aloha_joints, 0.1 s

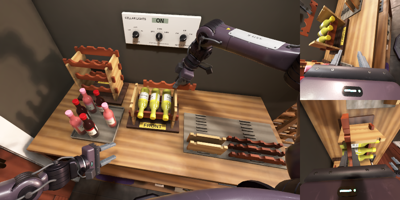R joints 95 47 -101 75 -69 19 50, 598 -248 241, 11 33 -94, -95 32 0, 12. L joints 65 71 -122 123 9 -2 -9, 374 97 125, 41 -73 -54, -68 16 -72, 47. Torso joints 821. Base. Head -12 50. Camera 131 -16 727, 63 -13 -77, -21 -98 0
[1.141, 1.247, -2.129, 2.141, 0.154, -0.032, -0.152, 0.43, 1.663, 0.820, -1.758, 1.305, -1.203, 0.328, 0.869, 0.11, 0.821, 0.000, 0.000, 0.000, -0.211, 0.873]

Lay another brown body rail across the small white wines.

[1.143, 1.251, -2.130, 2.146, 0.151, -0.033, -0.152, 0.43, 1.644, 0.675, -1.756, 1.186, -1.184, 0.331, 0.902, 0.00, 0.818, 0.000, 0.000, 0.000, -0.209, 0.874]
